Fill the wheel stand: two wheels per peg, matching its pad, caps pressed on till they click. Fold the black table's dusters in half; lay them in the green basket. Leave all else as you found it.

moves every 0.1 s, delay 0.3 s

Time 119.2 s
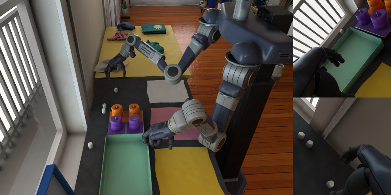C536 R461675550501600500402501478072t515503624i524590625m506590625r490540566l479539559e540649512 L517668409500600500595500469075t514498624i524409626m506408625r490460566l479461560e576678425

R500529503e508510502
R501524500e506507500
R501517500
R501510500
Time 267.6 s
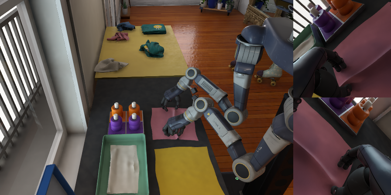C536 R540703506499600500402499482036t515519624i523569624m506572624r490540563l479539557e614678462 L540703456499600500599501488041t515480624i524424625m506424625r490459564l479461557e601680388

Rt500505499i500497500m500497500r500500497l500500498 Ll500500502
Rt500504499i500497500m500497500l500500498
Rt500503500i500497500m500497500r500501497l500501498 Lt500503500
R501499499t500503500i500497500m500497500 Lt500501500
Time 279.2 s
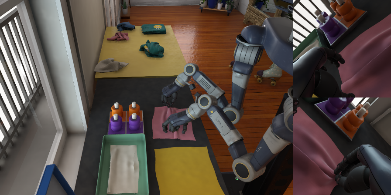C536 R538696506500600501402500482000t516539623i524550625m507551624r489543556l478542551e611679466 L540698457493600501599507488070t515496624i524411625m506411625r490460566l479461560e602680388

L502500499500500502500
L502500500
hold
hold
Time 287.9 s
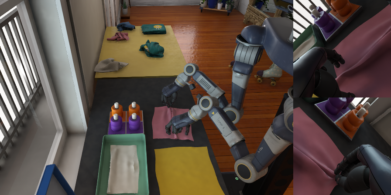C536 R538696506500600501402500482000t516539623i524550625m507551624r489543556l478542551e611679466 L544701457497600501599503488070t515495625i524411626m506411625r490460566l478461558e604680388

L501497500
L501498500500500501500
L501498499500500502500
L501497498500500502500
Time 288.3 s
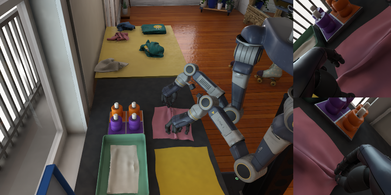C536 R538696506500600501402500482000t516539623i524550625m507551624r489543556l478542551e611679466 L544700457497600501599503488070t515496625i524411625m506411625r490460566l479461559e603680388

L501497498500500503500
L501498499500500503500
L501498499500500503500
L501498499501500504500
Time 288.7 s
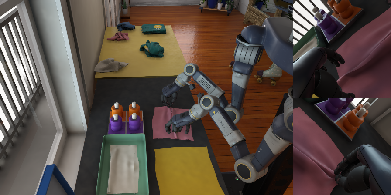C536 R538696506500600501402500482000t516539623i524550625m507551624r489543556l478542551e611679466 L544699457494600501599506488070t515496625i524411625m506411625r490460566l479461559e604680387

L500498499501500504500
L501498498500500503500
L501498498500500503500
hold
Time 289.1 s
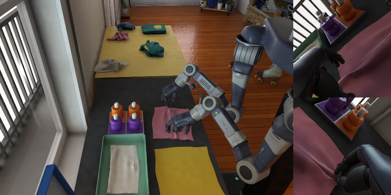C536 R538696506500600501402500482000t516539623i524550625m507551624r489543556l478542551e611679466 L544698456489599502599511488070t515496625i524411625m506411625r490460566l479461559e606681386

hold
L500502499
L501505499
L501506500
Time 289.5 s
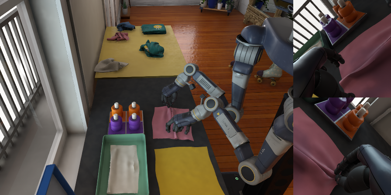C536 R538696506500600501402500482000t516539623i524550625m507551624r489543556l478542551e611679466 L544698456486599502598514488070t515496625i524411625m506411625r490460566l479461559e607681386

L501505500
L501505500
L501505499
hold
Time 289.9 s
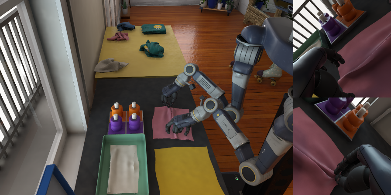C536 R538696506500600501402500482000t516539623i524550625m507551624r489543556l478542551e611679466 L544700456486599502598514488070t515496625i524411625m506411625r490460566l479461559e608681385

hold
L504501500
L507501501
L510500501
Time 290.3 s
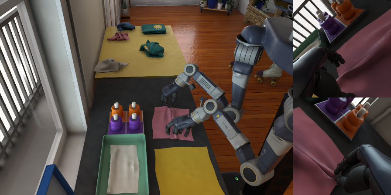C536 R538696506500600501402500482000t516539623i524550625m507551624r489543556l478542551e611679466 L544701456486599502598514488070t515495625i524411625m506411625r490460566l479461559e609682385

L511500501t500503500
L510500500500500501500
L509500500t501504500
L509501501
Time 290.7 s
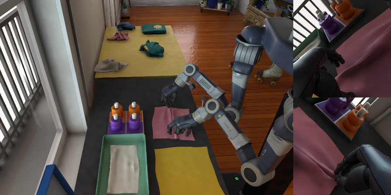C536 R538696506500600501402500482000t516539623i524550625m507551624r489543556l478542551e611679466 L547701456486599502598514488068t515493625i524411625m506411625r490460566l479461559e610682384

L509501501t501505499
L510501501
L510501500t501506499
L510500500
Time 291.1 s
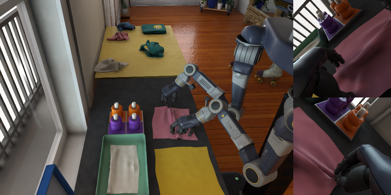C536 R538696506500600501402500482000t516539623i524550625m507551624r489543556l478542551e611679466 L550701456486599502598514488068t514493625i524411625m506411625r490460566l479461559e612682384

L509500501t501505500
hold
L502500500t501504500
hold
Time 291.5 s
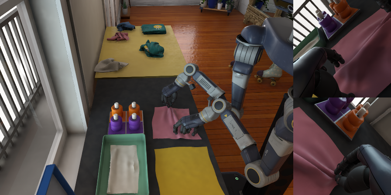C536 R538696506500600501402500482000t516539623i524550625m507551624r489543556l478542551e611679466 L554701457486599502598514488070t515496624i524411625m506411625r490460566l479461559e613682383

Lt501503500
hold
L501496499
L500492499
L496490500500500499500t500499500
L492492500500500498500t499497500
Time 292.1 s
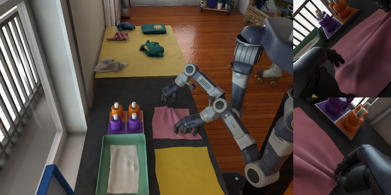C536 R538696506500600501402500482000t516539623i524550625m507551624r489543556l478542551e611679466 L554701457486599502598514488071t515497624i524411625m506411625r490460566l479461559e613682383

L488496500500500498500
L484499500500500497500
L482499500500500496500
L481499500500500496500
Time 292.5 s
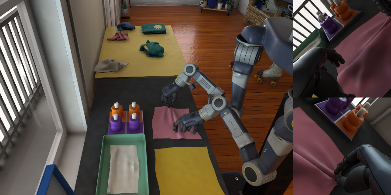C536 R538696506500600501402500482000t516539623i524550625m507551624r489543556l478542551e611679466 L552698457488599501599512488072t515497624i524411625m506411625r490460566l479461559e609682385

L480500500500499496500
L481500500500500496500
L484501500500500497500
L488503500500500498500
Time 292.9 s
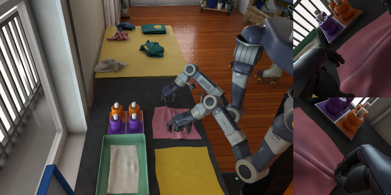C536 R538696506500600501402500482000t516539623i524550625m507551624r489543556l478542551e611679466 L544698457494600501599506488071t515496624i524411625m506411625r490460566l479461559e603680388

L494505500500500499500
L499506500
L501505499
hold
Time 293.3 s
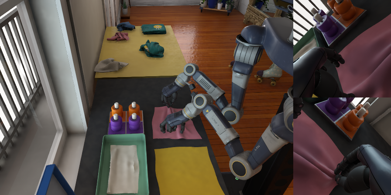C536 R538696506500600501402500482000t516539623i524550625m507551624r489543556l478542551e611679466 L537699458499600501599501488071t515496624i524411625m506411625r490460566l479461559e599679390

hold
L501499500
hold
L501501500
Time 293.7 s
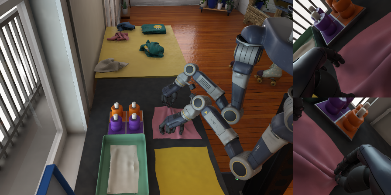C536 R538696506500600501402500482000t516539623i524550625m507551624r489543556l478542551e611679466 L537701458498600500599502488071t515496624i524411625m506411625r490460566l479461559e599679389

L501503500
L501504500
L501504499
L501503499
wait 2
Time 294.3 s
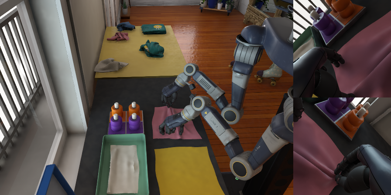C536 R538696506500600501402500482000t516539623i524550625m507551624r489543556l478542551e611679466 L537702458498600501599502488071t515496624i524411625m506411625r490460566l479461559e600679389

L499500500t500490500i500508500m500508500
L498500500t500487500i500512500m500512500
L497500500t500498500i500499500m500501500
L497500499t501489500i500503500m500504500r500500498l500500499
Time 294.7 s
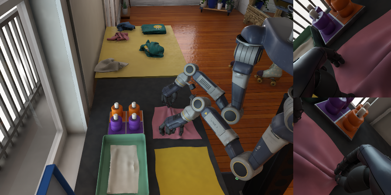C536 R538696506500600501402500482000t516539623i524550625m507551624r489543556l478542551e611679466 L537703458499600501599501488068t515496624i524412626m506412625r490460566l479461559e600679389

L497500499t501481498i499507499m500507498r500500497l500500497
L497500500t501474497i499513499m500511498
L496500500t501477496i499511499m500510498r500500497l501500497
L497500500t500508501i501498500m500498501r500500502l500500502
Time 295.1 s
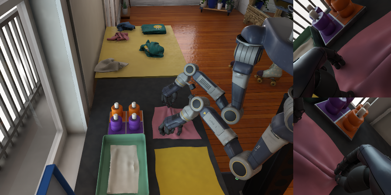C536 R538696506500600501402500482000t516539623i524550625m507551624r489543556l478542551e611679466 L536703458499600500599501488051t515486624i523420625m506420625r490460565l479460558e599679390

Li501494501m500495502r500500502l500501503
Li501492501
Lt499510501r500500501
L501499500t500508501i501500500
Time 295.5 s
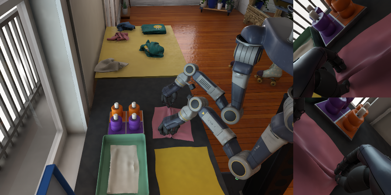C536 R538696506500600501402500482000t516539623i524550625m507551624r489543556l478542551e611679466 L534703458498600501599502488036t515476623i523425625m506425625r490460565l478461558e598678390

Lt500507501i500501500
Lt500505500
L501500499t500503500
Lt500502500
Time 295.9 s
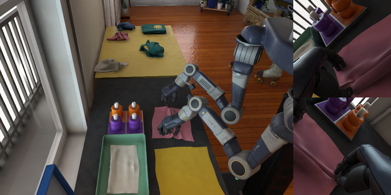C536 R538696506500600501402500482000t516539623i524550625m507551624r489543556l478542551e611679466 L534703458499600500599501488049t515486625i524422626m506423625r490460566l478461559e598678390

L501498499t500501500
L502496500
L501496500500500500500t500499500
Lt500497500
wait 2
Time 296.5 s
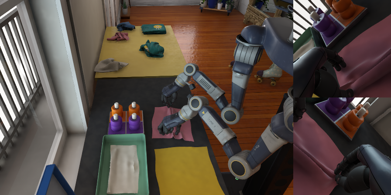C536 R538696506500600501402500482000t516539623i524550625m507551624r489543556l478542551e611679466 L534702458499600500599501488050t515487624i524422626m506423625r490460566l478461559e598678390

L503500499t500497500i500503500m500502500
L504500499t500495500i500506500m500505500
L504500500t500495500
L504500500t500495500i500506500m500505500
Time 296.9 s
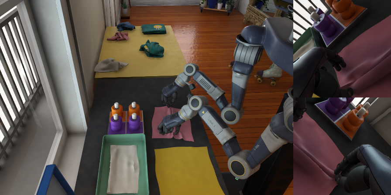C536 R538696506500600501402500482000t516539623i524550625m507551624r489543556l478542551e611679466 L534702458499600500599501488046t515484625i524423626m506423625r490460566l478461559e598678390

L504499499t500496500i500506500m500505500
L504499499t500496500i500506500m500505500
L504500499t500495500i500506500m500505500
L504500499t500495500i500506500m500505500
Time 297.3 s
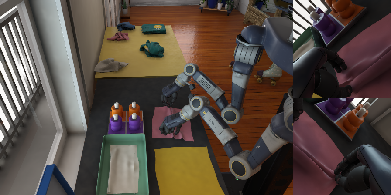C536 R538696506500600501402500482000t516539623i524550625m507551624r489543556l478542551e611679466 L536702458499600500599501488033t515478625i524431626m506430625r490460566l478461559e599679390

L504499499t500495500i500506500m500505500
L504499500t500495500i500506500m500505500
L504500500t500495500i500506500m500505500
L504500499t500495500i500506500m500505500
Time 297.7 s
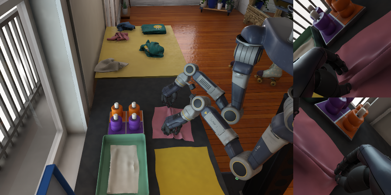C536 R538696506500600501402500482000t516539623i524550625m507551624r489543556l478542551e611679466 L537702458499600500599501488021t515473625i524438626m506436625r490460566l478461559e600679389

Lt500495500i500507500m500505500
Lt500495500i500507500m500505500
Lt500494500i500508499m500505500
Lt499493500i499507498m500505500
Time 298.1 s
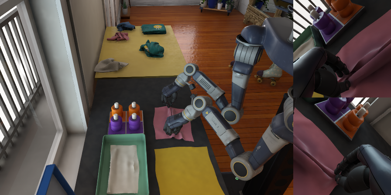C536 R538696506500600501402500482000t516539623i524550625m507551624r489543556l478542551e611679466 L538702458499600500599501488009t515467625i524445626m506442625r490460566l478461559e600679389

Lt499492499i499506498m500506500
Lt500491499m500506499
Lt500495499i499502499m500507499
Lt500488496i498505498m500504497
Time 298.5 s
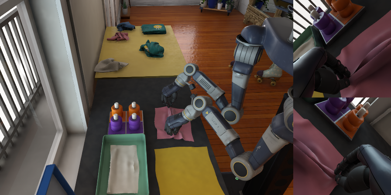C536 R538696506500600501402500482000t516539623i524550625m507551624r489543556l478542551e611679466 L538702458499600500599501488001t515464626i525449626m506447626r490460566l478461559e600679389

R501498499 L501499499t501481494i497509497m499508496r500499498l501499498
R500495500 L501494499t502476491i496512496m499510494r500500497
R500492500 L502488499500500499500r500500497l501499497
R500491500 L501485499r500500497
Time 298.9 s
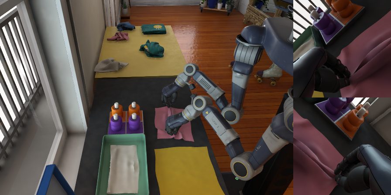C536 R538696506500600501402500482000t516539623i524550625m507551624r489543556l478542551e611679466 L538702458499600500599501488000t515463626i525449626m507448626r490460565l479461559e600679389

R500490500 L500484499t501476491r500500497l501500498
R500490500 L500483498r500500497l500500498
R499489500 L500484498r500500497l500500498
R499488500499500500500 L500484499l500500498
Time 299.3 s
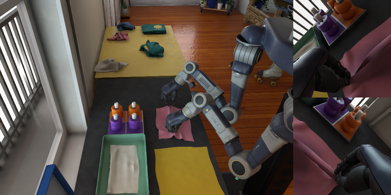C536 R537693506500600501402500482000t516539623i524550625m507551624r489543556l478542551e608679466 L538696457500600500599501488000t516463626i525451625m508449626r490460562l479460556e598678391

R499489500 L500484499r500499497l500499498
R500490500 L499486498l500499498
R500492500 L499488498
Lr500499499l500499499
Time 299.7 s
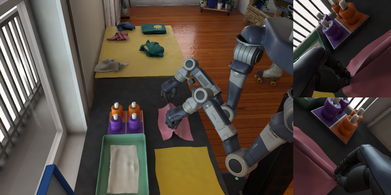C536 R536688506500600500402500482000t516539623i524550625m507551624r489543556l478542551e602677465 L538689457500600500599500488000t516463626i525451625m508449626r490460558l479460553e595677392

L501498500l500499499
Lr500499499
Lr499499499
Lr499498499
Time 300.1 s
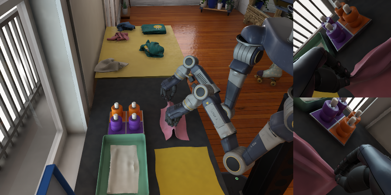C536 R536686506500600500402500482000t516539623i524550625m507551624r489543556l478542551e600677465 L538686457500600500599500488000t516464626i525451625m508449626r490459557l478459551e593676393

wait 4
R500493499 L500493499
R498486499 L498487499
R496482500 L496482499t502475491
R496480500 L496479499
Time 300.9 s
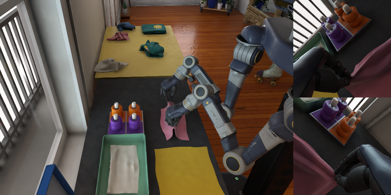C536 R536686506500600500402500482000t516539623i524550625m507551624r489543556l478542551e599676464 L538686457500600500599500488000t515464626i525451625m508449626r490457556l478458551e593676394

R496478500 L496478499
R496478500 L496478499i496510496
R496478499 L496478499
R496479499e478487498 L496479499
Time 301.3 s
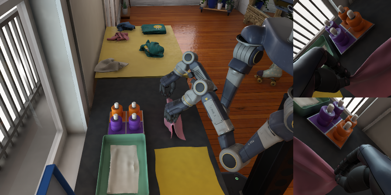C536 R534678506500600500402500482000t516539623i524550625m507551624r489543556l478542551e589672464 L536678457500600500599500488000t515464626i525451625m508449626r490457556l478458551e588673397

R497482499 L497482499t502475491m497510495
R497486499 L498486499
R499492499 L499492499
hold
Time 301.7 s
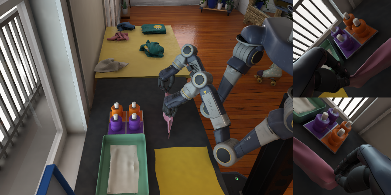C536 R532669506500600500402500482000t516539623i524550625m507551624r489543556l478542551e580667464 L533669456500600500599501488000t515464626i524451625m508449626r490457556l478458551e583669400

hold
hold
hold
hold
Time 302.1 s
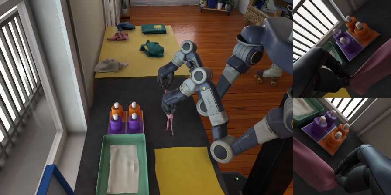C536 R531666506500600500402500482000t516539623i524550625m507551624r489543556l478542551e578666464 L533666456500600500599500488000t514464626i524451625m506449626r490457556l478458551e581668401

hold
hold
hold
hold
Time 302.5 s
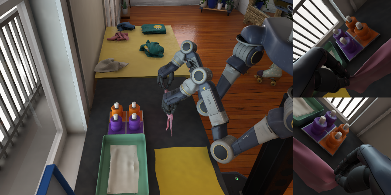C536 R531666506500600500402500482000t516539623i524550625m507551624r489543556l478542551e578666464 L533666456500600500599500488000t514464626i524451625m506449626r490457556l478458551e581668400

hold
hold
hold
hold
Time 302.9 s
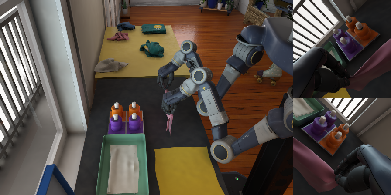C536 R531666506500600500402500482000t516539623i524550625m507551624r489543556l478542551e578666464 L533666456500600500599500488000t514464626i524451625m506449626r490457556l478458551e581668400

hold
hold
hold
hold
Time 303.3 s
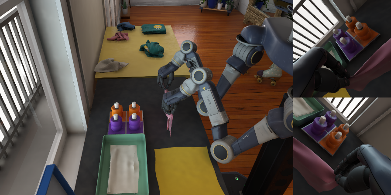C536 R531666506500600500402500482000t516539623i524550625m507551624r489543556l478542551e578666464 L533666456500600500599500488000t514464626i524451625m506449626r490457556l478458551e581668400

R501499499 L501500498
R500499493 L500499493
R499498486 L499498486
R498497477 L498497476
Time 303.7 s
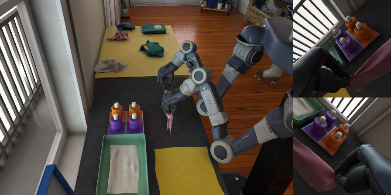C536 R531666506500600500402500482000t516539623i524550625m507551624r489543556l478542551e578666464 L533666456500600500599500488000t514464626i524451625m506449626r490457556l478458551e582668400

R497496469 L498496469
R497495464 L497496464
R497495463e516501483 L496496462
R497495463e516500483 L496495462
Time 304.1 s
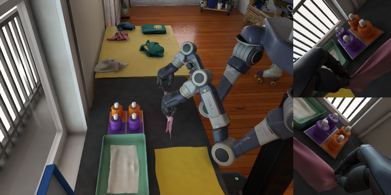C536 R530665499500600500402500482000t516539623i524550625m507551624r489543556l478542551e583667460 L531665449500600500599500488000t514464626i524451625m506449626r490457556l478458551e583670396

R496496463e515500486 L497495463
R496496463e514500488 L497496462
R496496463e513499488 L496496462
R496495462e512498488 L496495462
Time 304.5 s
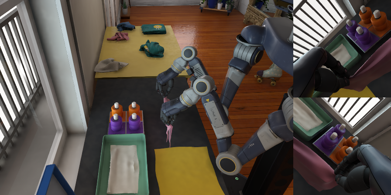C536 R528663482500600500402500482000t516539623i524550625m507551624r489543556l478542551e590667453 L529663432499600501599501488000t514464626i524451625m506449626r490457556l478458551e585672389

R497495462e510498489 L496496463
R497495463e508497490 L496496463
R496496463e508496489 L496495463
R496496463 L496495463499500500500
